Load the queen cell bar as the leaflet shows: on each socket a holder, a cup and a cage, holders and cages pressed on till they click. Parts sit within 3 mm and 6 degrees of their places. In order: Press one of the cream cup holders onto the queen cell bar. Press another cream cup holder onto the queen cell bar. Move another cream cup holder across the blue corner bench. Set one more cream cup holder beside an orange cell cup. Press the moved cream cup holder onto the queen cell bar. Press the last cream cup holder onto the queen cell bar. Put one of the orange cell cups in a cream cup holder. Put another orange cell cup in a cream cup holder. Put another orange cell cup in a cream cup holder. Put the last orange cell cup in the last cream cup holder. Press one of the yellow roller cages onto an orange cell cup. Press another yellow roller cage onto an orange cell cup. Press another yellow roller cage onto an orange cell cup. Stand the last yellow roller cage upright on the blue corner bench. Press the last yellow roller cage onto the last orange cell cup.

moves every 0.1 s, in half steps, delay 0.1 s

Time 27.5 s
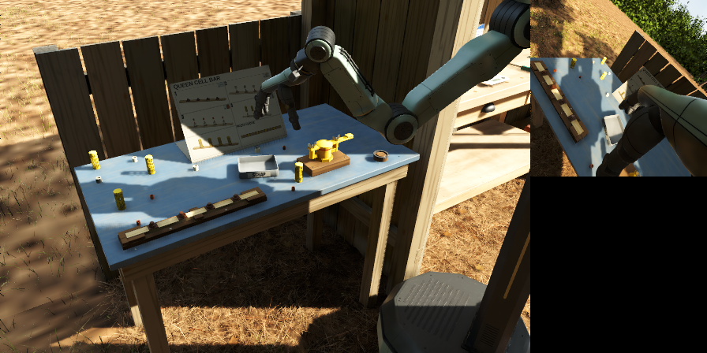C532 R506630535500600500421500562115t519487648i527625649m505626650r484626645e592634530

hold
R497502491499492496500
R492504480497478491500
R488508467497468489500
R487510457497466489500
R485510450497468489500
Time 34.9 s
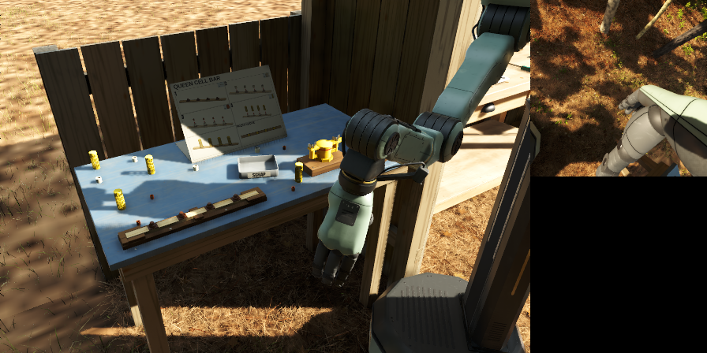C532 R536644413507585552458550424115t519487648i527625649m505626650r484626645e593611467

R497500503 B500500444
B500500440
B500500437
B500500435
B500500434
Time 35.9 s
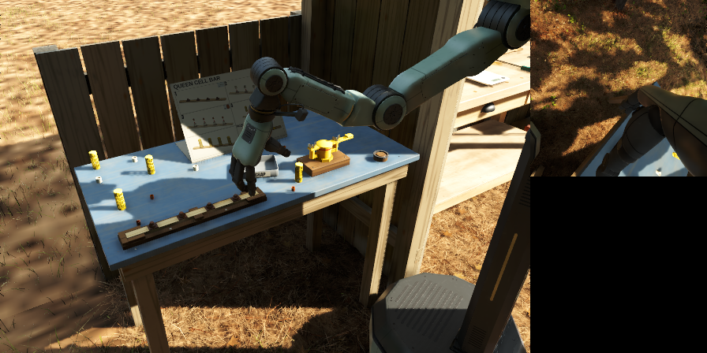C532 R497644493531585542427550453115t519487648i527625649m505626650r484626645e573611516

B500500447
B500500453
R501500499 B500500459
B500500465
B500500471
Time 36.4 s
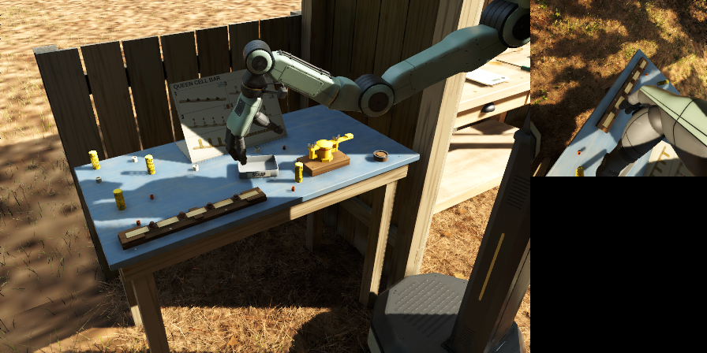C532 R493644524538585536420550466115t519487648i527625649m505626650r484626645e572611531

B500500479
R500500497 B500500487
hold
hold
R500498497
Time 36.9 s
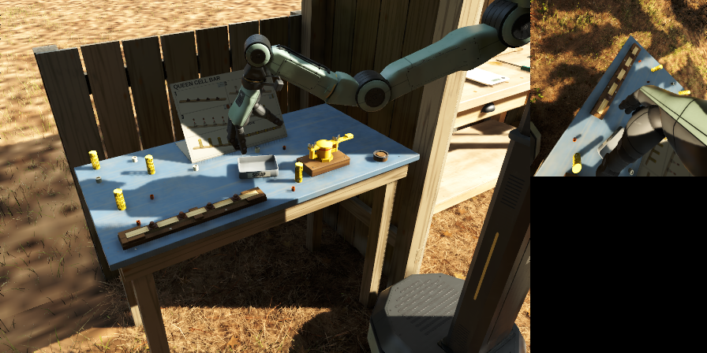C532 R493644537540585533418550472115t519487648i527625649m505626650r484626645e572612538

hold
hold
hold
B499500496
B496500485
B491500471
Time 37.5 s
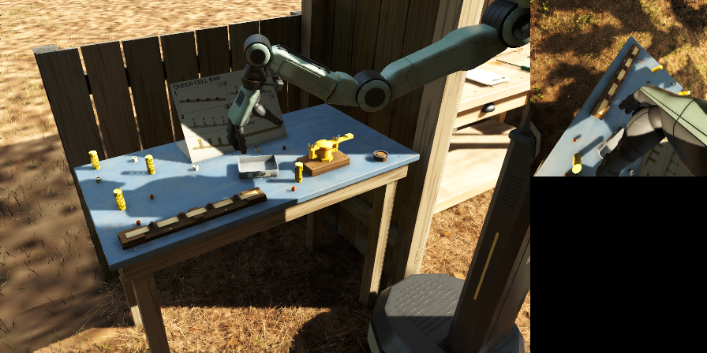C532 R493644538541585533418550472115t519487648i527625649m505626650r484626645e573611539

R503498503 B488500460
B488500458
B490500465
B494500480
B498500496
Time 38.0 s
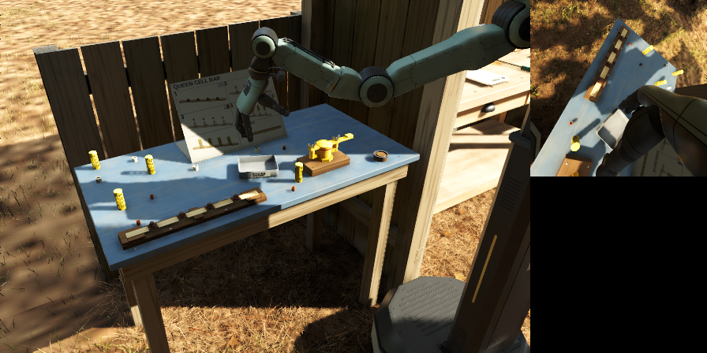C532 R499644556544585527415550483115t519487648i527625649m505626650r484626645e577611547

R497500497 B500500508
B500500516
B500500524
R500500497 B500500531
R500500497 B499500538
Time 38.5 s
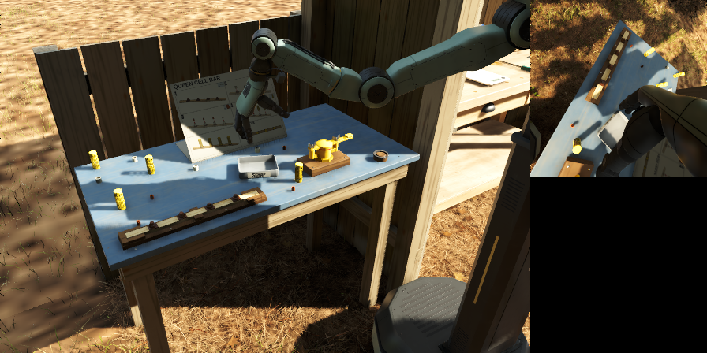C532 R498644550544585529415550480115t519487648i527625649m505626650r484626645e577611543

B499500544
B500500550
R501500499 B500500554
B499500558
R501500499 B499500562
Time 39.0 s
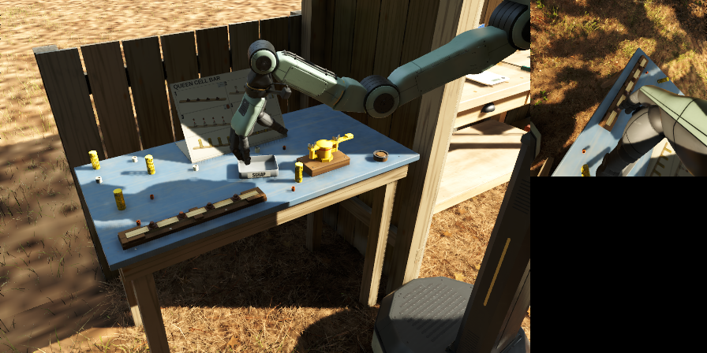C532 R496644517538585536420550466115t519487648i527625649m505626650r484626645e575611525

B499500564
B499500565
B499500565
B499500566
B499500564
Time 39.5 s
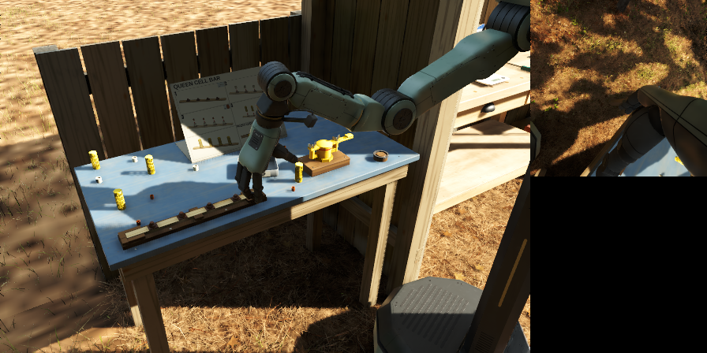C532 R504644472528585544431550447115t519487648i527625649m505626650r484626645e578611499

B499500561
B500500558
B500500554
B499500548
B499500542
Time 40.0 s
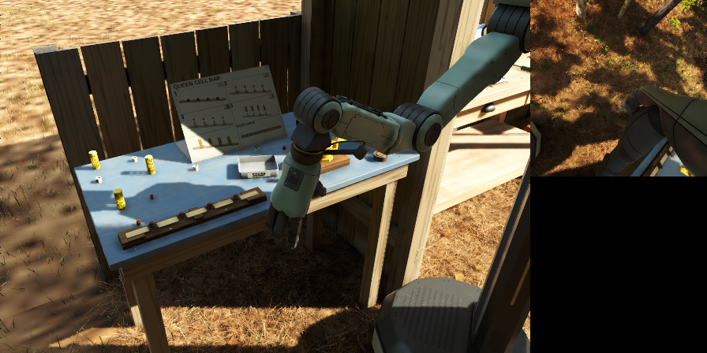C532 R521644433517585550445550433115t519487648i527625649m505626650r484626645e587611476

B500500536
R499500501 B500500529
R497500503 B499500522
B500500514
R500498503 B500500507
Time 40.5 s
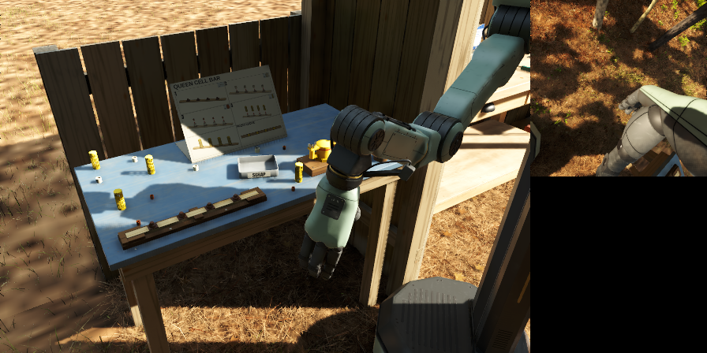C532 R534644414510585551454550426115t519487648i527625649m505626650r484626645e594611465

hold
hold
B500500500
B503500507
B510500521
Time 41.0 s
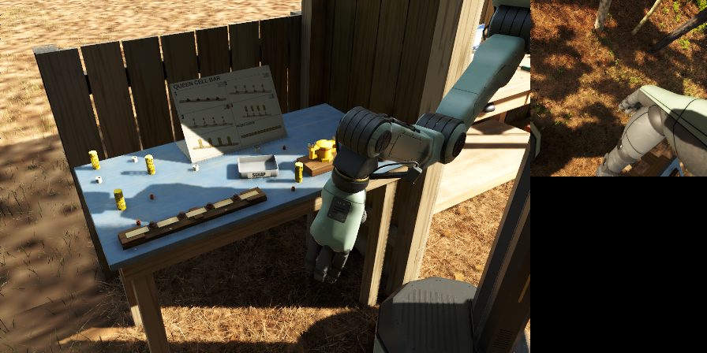C532 R535644412510585551455550426115t519487648i527625649m505626650r484626645e595611464

B517500535
R499502499 B520501543
B520501543
B517501535
B510500521
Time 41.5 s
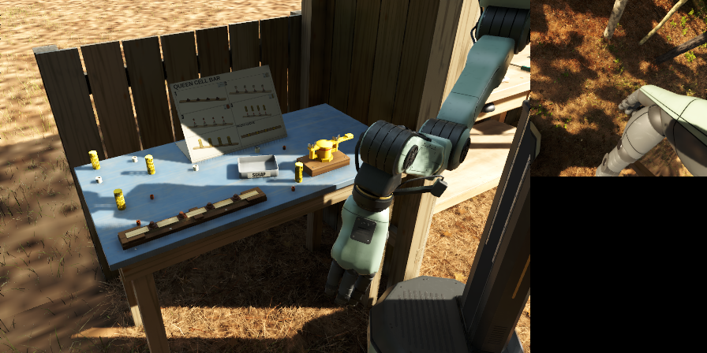C532 R542644397503585552465550421115t519487648i527625649m505626650r484626645e595611456

B505500503
R499498504 B506500485
B511500470
B516500461
R493502504 B517499459
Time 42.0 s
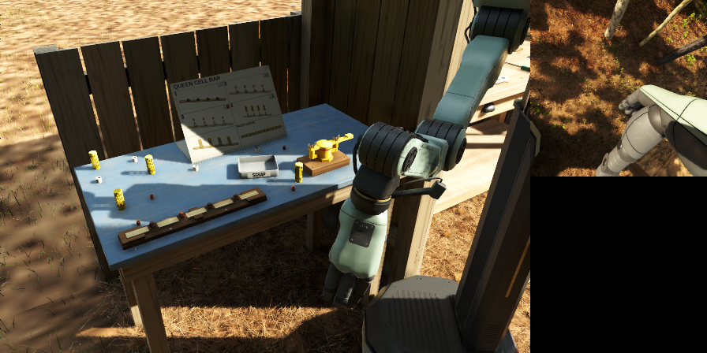C532 R537644398503585552464550421115t519487648i527625649m505626650r484626645e589611457

B514500465
B508500480
B502500492
R507498493 B500500494
B500500488
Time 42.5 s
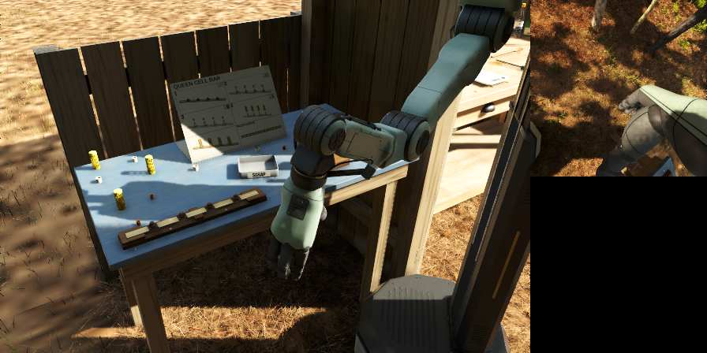C532 R518644415509585551456550425115t519487648i527625649m505626650r484626645e577611467

B500500479
R496500507 B500500471
B500500465
B500500459
B500500454
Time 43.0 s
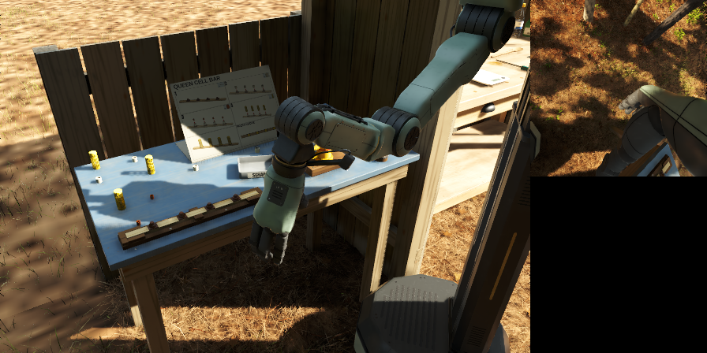C532 R508644427513585550450550429115t519487648i527625649m505626650r484626645e572611474

R499500501 B500500449
B500500444
B500500440
B500500438
R501500501 B500500436
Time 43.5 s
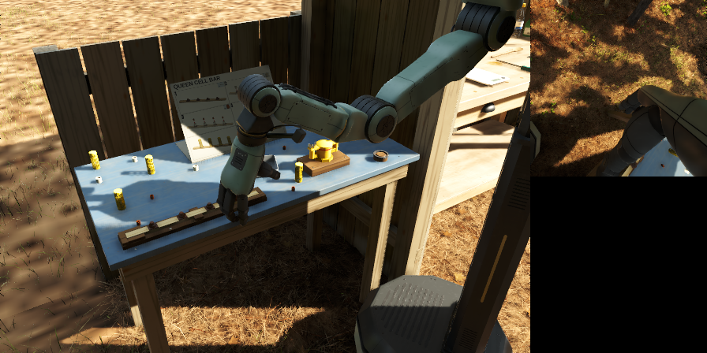C532 R491644460523585547437550441115t519487648i527625649m505626650r484626645e563611493

B500500434
B500500433
B500500433
B500500434
R500498500 B500500436
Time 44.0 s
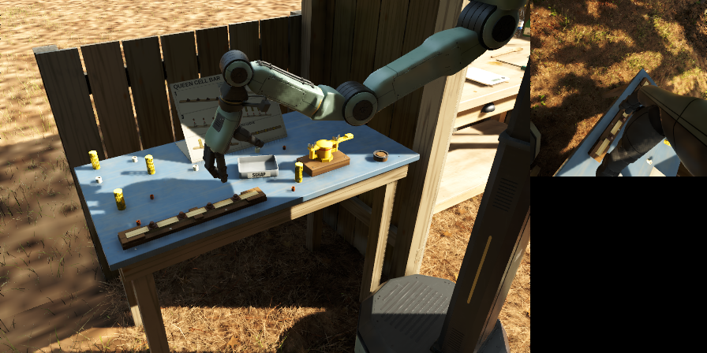C532 R479644505534585539424550459115t519487648i527625649m505626650r484626645e557611519

B500500439
B500500443
B500500447
R501500499 B500500451
B500500456
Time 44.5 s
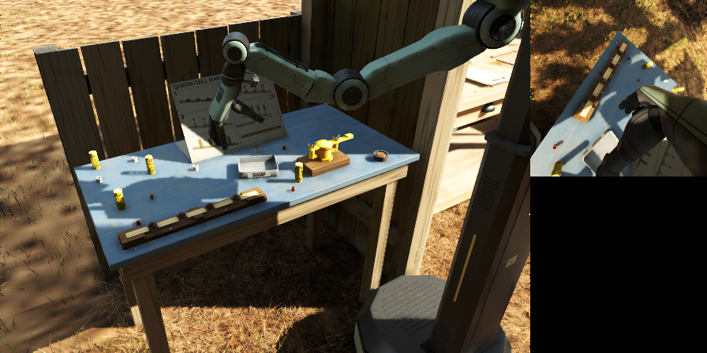C532 R479644547543585530416550477115t519487648i527625649m505626650r484626645e558611543

B500500462
B500500469
R500500497 B500500476
B500500483
R499498496 B500500490
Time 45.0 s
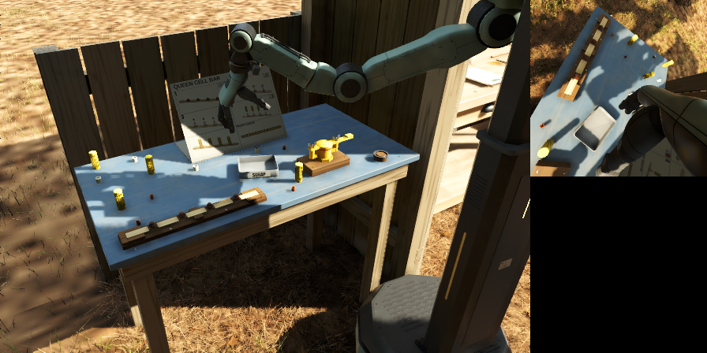C532 R483644571546585524414550489115t519487648i527625649m505626650r484626645e561611557

hold
hold
hold
B499500498
B495500489
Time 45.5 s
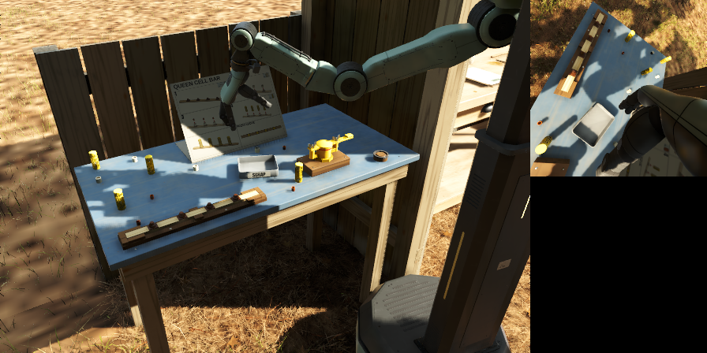C532 R484644574547585523414550490115t519487648i527625649m505626650r484626645e561611558

B491500478
R503498500 B489500473
B491500480
R500500500
B500500504
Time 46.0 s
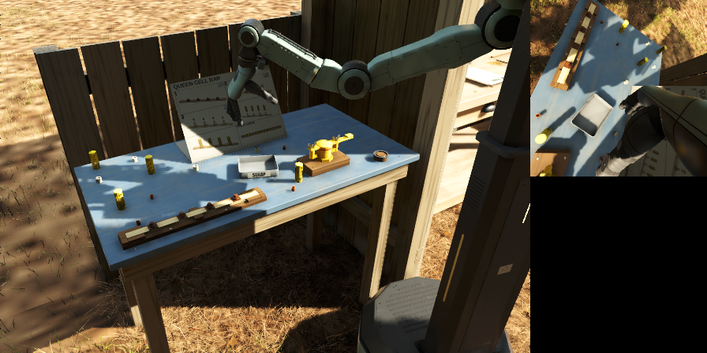C532 R490643582548585520413550497115t519487648i527625649m505626650r484626645e565611561

B500500511
B500500518
B500500524
R501498496 B500500530
R500500497 B499500535
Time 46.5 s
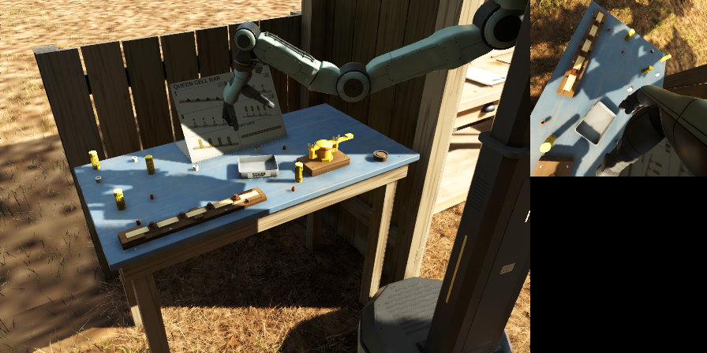C532 R486644571547585523414550491115t519487648i527625649m505626650r484626645e563611556

B499500540
B500500545
B500500549
B499500553
B499500557
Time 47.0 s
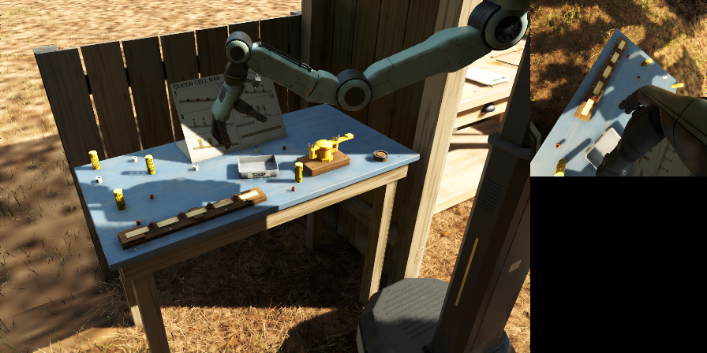C532 R480644541542585531416550477115t519487648i527625649m505626650r484626645e560611539

R500498497 B499500561
B499500563
R501500499 B499500565
B500500566
B500500568
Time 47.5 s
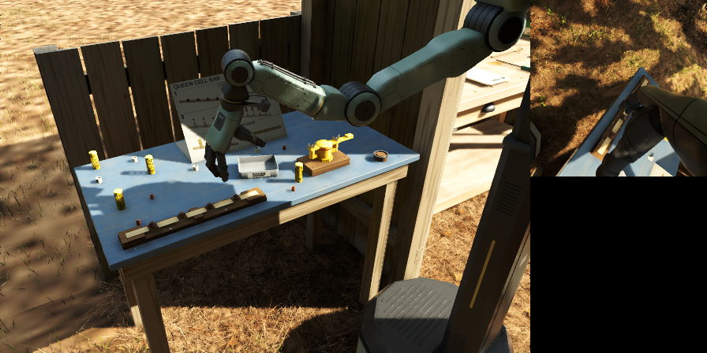C532 R482644496534585540424550457115t519487648i527625649m505626650r484626645e559611515

B499500568
B499500568
B499500567
B499500566
B499500564
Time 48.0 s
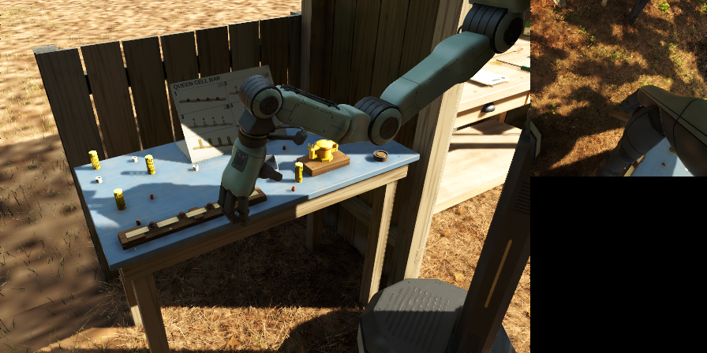C532 R495644450522585547438550439115t519487648i527625649m505626650r484626645e565611488

B499500562
B499500559
B499500556
B500500552
B500500547
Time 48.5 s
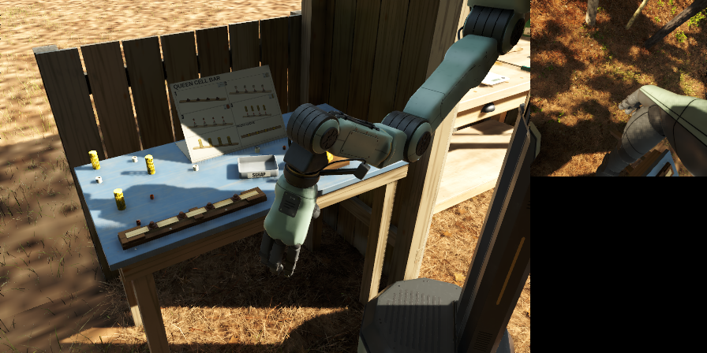C532 R517644413511585551454550427115t519487648i527625649m505626650r484626645e576611466

B499500542
R499500501 B499500537
B500500532
R499498501 B500500526
R497500503 B500500521
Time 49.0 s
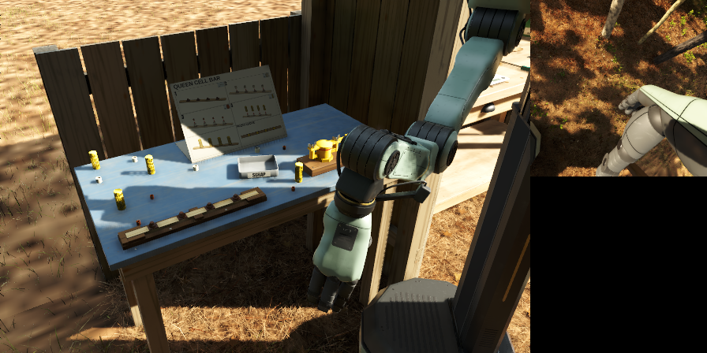C532 R534644393503585552465550421115t519487648i527625649m505626650r484626645e586611453

B500500514
R500500503 B500500508
hold
hold
hold
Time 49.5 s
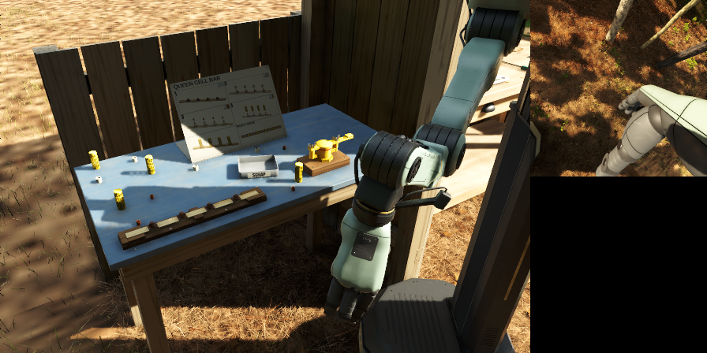C532 R539644389501585552468550419115t519487648i527625649m505626650r484626645e590611450

B501500498
B505500489
B510500476
R493500504 B516499463
B521499453
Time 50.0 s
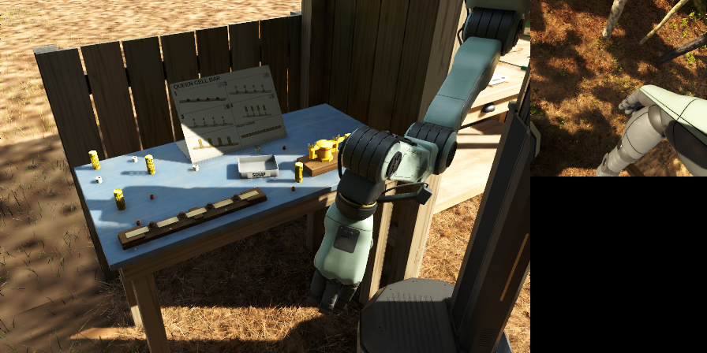C532 R530644395503585552464550421115t519487648i527625649m505626650r484626645e585611452

B524499448
R500500503 B524499446
B523499446
B521499452
B518499461
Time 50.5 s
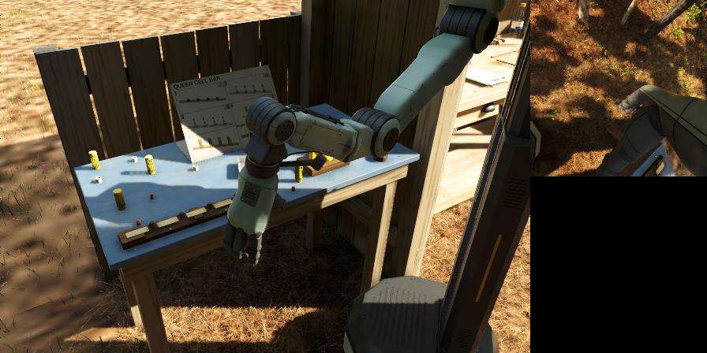C532 R492644431515585550448550431115t519487648i527625649m505626650r484626645e556611476

R501500499 B512500473
B506500487
R507498493
hold
hold
